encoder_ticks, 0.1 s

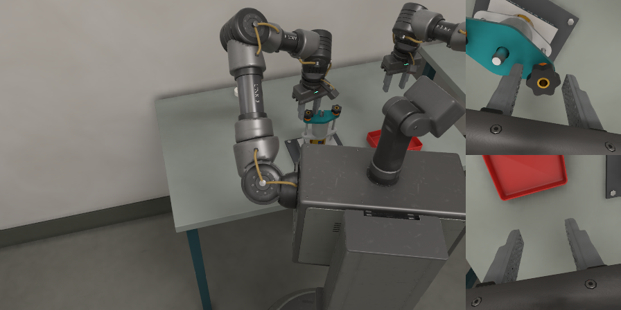R joints 123 6 -125 72 -71 40 131, 609 -137 235, 0 0 -100, -36 93 0, 48. L joints 129 15 -125 108 -57 29 34, 494 143 197, 0 0 -100, -56 83 1, 46. Torso joints 683. Base. Camera -578 223 1172, 66 11 -74, 12 -99 -4
3447,2117,625,2865,1240,2507,3539,48,3519,2223,631,3282,1398,2379,2436,46,683,0,0,2048

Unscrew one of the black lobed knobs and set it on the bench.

3447,2116,625,2865,1240,2507,3539,48,3537,2213,599,3288,1438,2383,2094,46,683,0,0,2048
